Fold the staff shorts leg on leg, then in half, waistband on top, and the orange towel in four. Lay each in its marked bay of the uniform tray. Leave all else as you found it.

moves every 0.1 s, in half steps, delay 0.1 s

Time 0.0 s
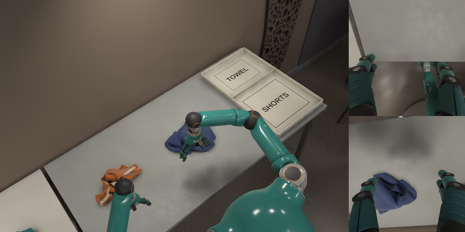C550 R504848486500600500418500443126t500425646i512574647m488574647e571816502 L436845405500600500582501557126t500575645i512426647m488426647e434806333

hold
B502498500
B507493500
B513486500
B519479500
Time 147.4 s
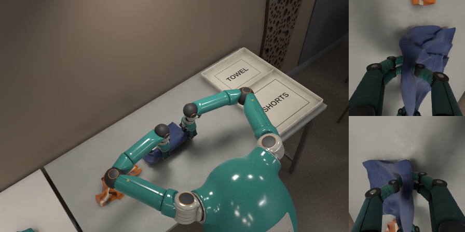C550 R494868529490599514568517429005t500488643i512512645m488510644e568820546 L460867499490598515443482581005t500511642i512489644m488490644e418816433

R486460520499500498500 L486460520497500500500
R486460520 L484460522
R486460520 L484460522
R486460520499500498500 L486462520499500498500
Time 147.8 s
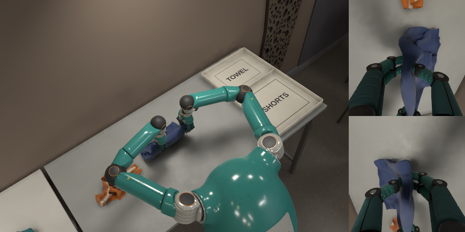C550 R491859533491599513569515429005t500488643i512512645m488510644e566816545 L457858503491599513443484581005t500511642i512489644m488490644e420812435

R486460520 L486460520
R486460520 L483460520
R486460520500500500500 L486460520498500501500
R486460520499500498500 L487460519497500500500
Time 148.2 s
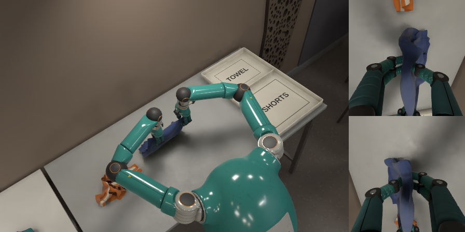C550 R488850537492599512569514429005t500488643i512512645m488510644e563811543 L453850507492599512443485581005t500511642i512489644m488490644e422808438

R486458520e484472490 L486458520
R485458519e491462489 L485460519
R485460519499500498500e485456486 L486460520499500498500
R486460520e485464486 L486460520
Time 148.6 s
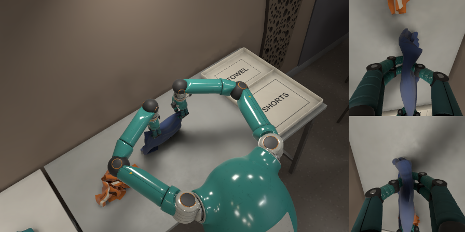C550 R485841542493599511569513429005t500488643i512512645m488510644e559804541 L451841511492599511443487581005t500511642i512489644m488490644e425804441

R486460520 L484460522e516472515
R486460520500500500500e491486492 L486462520498500501500e519464513
R486458520e478480484 L486458520497500500500e523458514
R486462520499500498500e476470479 L484462522e522466516
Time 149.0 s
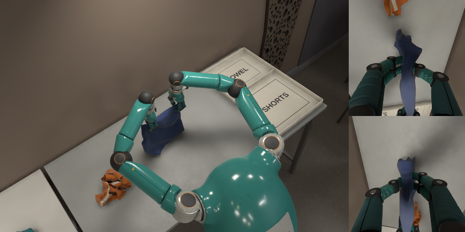C550 R482833546494599510569511429005t500488643i512512645m488510644e555799538 L448832516493599509443489581005t500511642i512489644m488490644e429797444

R483458520499500498500e478458474 L484458522e523468514
R486464518 L486466518500498500500e522470513
R489470515 L489472515e519474510
R492476512500500500500 L492476512500500500500e515484508
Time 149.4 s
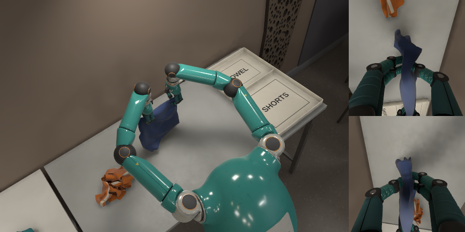C550 R478825550495600508569510428005t500488643i512512645m488510644e550792533 L445824520494599508442490581005t500511642i512489644m488490644e433791447

R495484510 L494484508
L497492503
L500496500
hold
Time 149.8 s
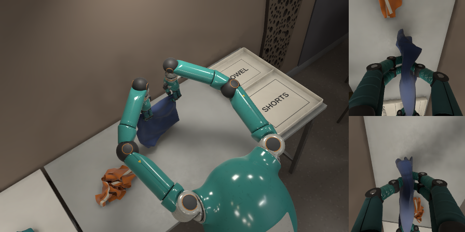C550 R478822551495600508569509428005t500488643i512512645m488510644e548791531 L444821522494600508443490581005t500511642i512489644m488490644e435790448

hold
hold
hold
hold
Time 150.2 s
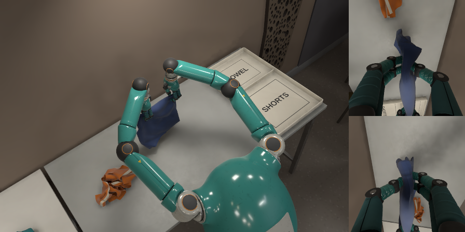C550 R478822551495600508569509428005t500488643i512512645m488510644e548791531 L444821522494599508443490581005t500511642i512489644m488490644e435790448

hold
hold
hold
hold
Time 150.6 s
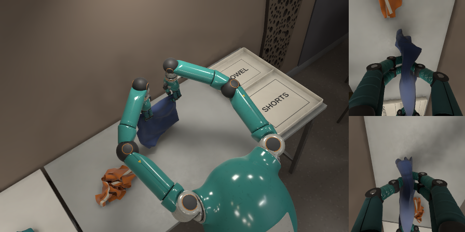C550 R478822551495600508569509428005t500488643i512512645m488510644e548791531 L444821522494599508443490581005t500511642i512489644m488490644e435790448

hold
hold
hold
hold
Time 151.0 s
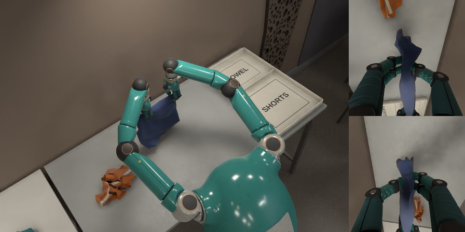C550 R478822551495600508569509428005t500488643i512512645m488510644e548791532 L444821522494599508442490581005t500511642i512489644m488490644e435790448

B500499500
B500497500
B499495500
R501498502 B499493500
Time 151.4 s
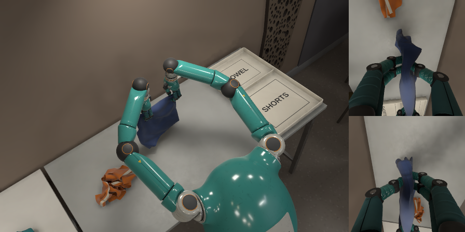C550 R478822552495600508569509428005t500488643i512512645m488510644e549791532 L444821522494599508442490581005t500511642i512489644m488490644e436790448

B499491500
B499489500
B499487500
B499485500
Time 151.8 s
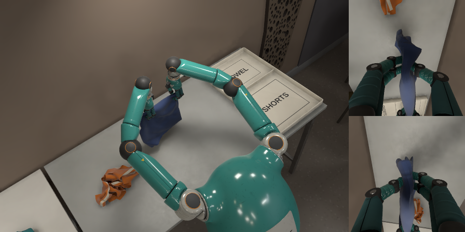C550 R482822554495600508569509428005t500488643i512512645m488510644e553791534 L448821524494599508442490581005t500511642i512489644m488490644e440790451

B498483500
B498481500
B498480500
B498478500
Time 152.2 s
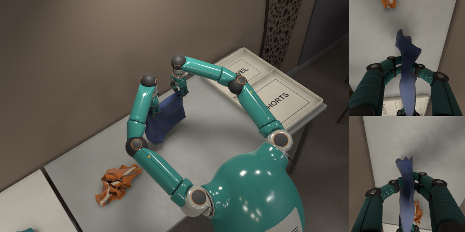C550 R489822558495600508569509428005t500488643i512512645m488510644e560791538 L455821528494599508442490581005t500511642i512489644m488490644e447790455

B497476500
B497474500
B497473500
B497471500
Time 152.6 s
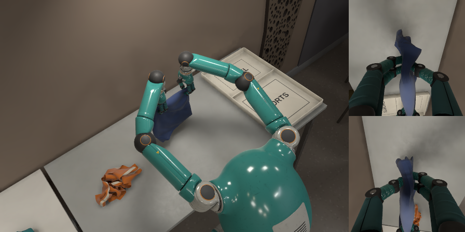C550 R498822563495600508569509428005t500488643i512512645m488510644e570791544 L464821533494599508443490581005t500511642i512489644m488490644e457790460

B497470500
B497468500
B497467500
B496466500
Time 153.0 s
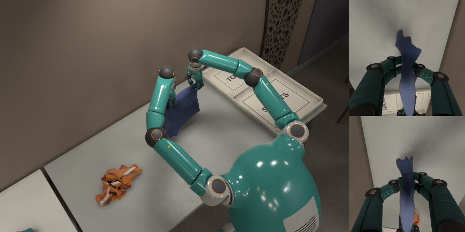C550 R510822570495600508569509428005t500488643i512512645m488510644e582791550 L476821540494599508442490581005t500511642i512489644m488490644e469790467

B496465500
B496464500
B496463500
B496462500
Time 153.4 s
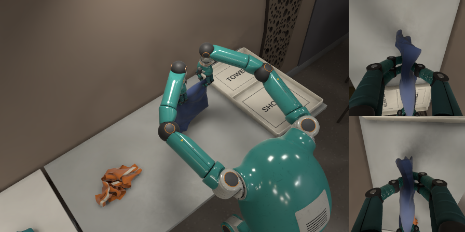C550 R525822578495600508569509428005t500488643i512512645m488510644e596791558 L491821548494599508443490581005t500511642i512489644m488490644e482790474

B496461500
B496461500
B496460500
B496460500
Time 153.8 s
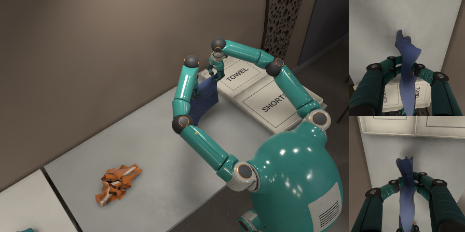C550 R538822586495600508569509428005t500488643i512512645m488510644e611791567 L504821556494599508443490581005t500511642i512489644m488490644e497790483

B496460500
B496460500
B496459500
B496459500
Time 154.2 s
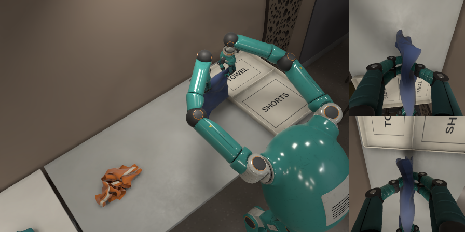C550 R554822594495600508569509428005t500488643i512512645m488510644e626791575 L520821564494599508442490581005t500511642i512489644m488490644e513790492

B496459500
B496460500
B496461500
B496461500
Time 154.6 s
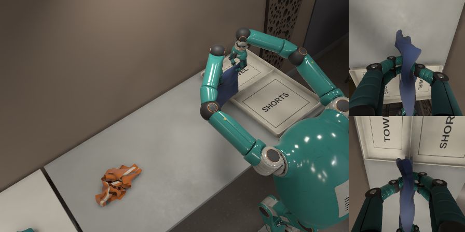C550 R569822603495600508569509428005t500488643i512512645m488510644e642791584 L535821573494599508443490581005t500511642i512489644m488490644e528790500

B496461500
B496462500
B496463500
B496464500
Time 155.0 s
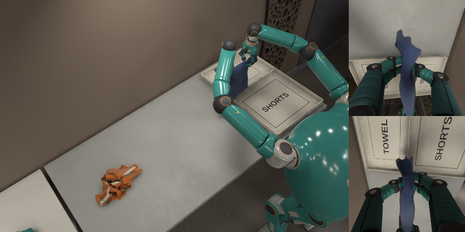C550 R584822612495600508569509428005t500488643i512512645m488510644e656791592 L550821582494599508443490581005t500511642i512489644m488490644e543790509

B496464500
B496465500
B497467500
B497469500
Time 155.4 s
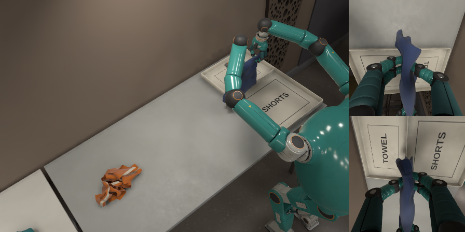C550 R598822619495600508569509428005t500488643i512512645m488510644e670791600 L564821589494599508443490581005t500511642i512489644m488490644e556790516

B497470500
B497471500
B497472500
B497473500
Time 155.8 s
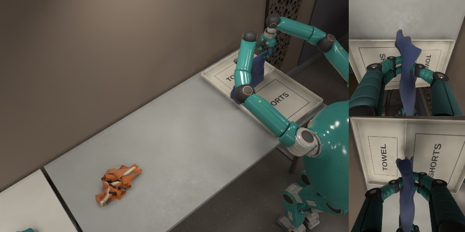C550 R609822625495600508569509428005t500488643i512512645m488510644e681791606 L575821595494599508443490581005t500511642i512489644m488490644e567790522

B497475500
B498478500
B498480500
B498481500
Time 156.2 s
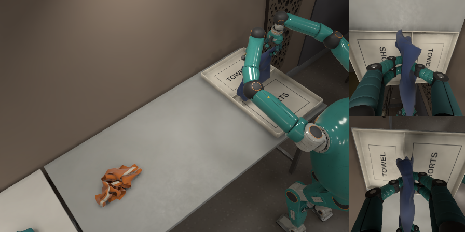C550 R618822631495600508569509428005t500488643i512512645m488510644e690791611 L584821601494599508443490581005t500511642i512489644m488490644e576790527

B498482500
B498484500
B499487500
B499489500
